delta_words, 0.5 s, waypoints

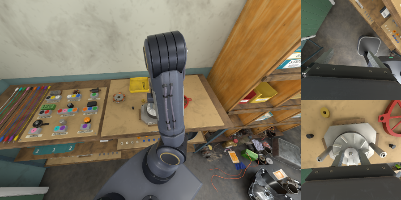R 36 625 431, 0 100 0, 100 0 9, 47. L -564 413 -114, 0 100 0, 73 0 68, 110. Base. Head -43 52. Camera 739, 0 79 61, 100 0 0

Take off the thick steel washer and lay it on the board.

R left 1 tipaway 0 close 18 L right 0 B500500500
